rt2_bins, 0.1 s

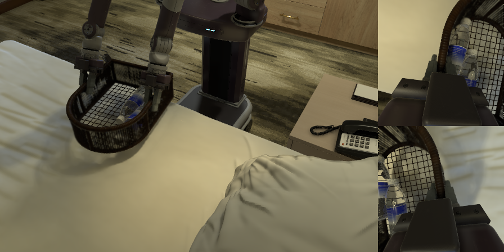R 617 -210 147, 54 11 -84, 17 -98 -2, 22. L 570 63 146, 53 10 -84, 18 -98 0, 22. Camera 1276 675 912, -62 -39 -68, -53 85 -1

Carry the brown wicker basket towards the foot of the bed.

0 128 117 124 128 128 127 255 130 117 123 128 128 127 222
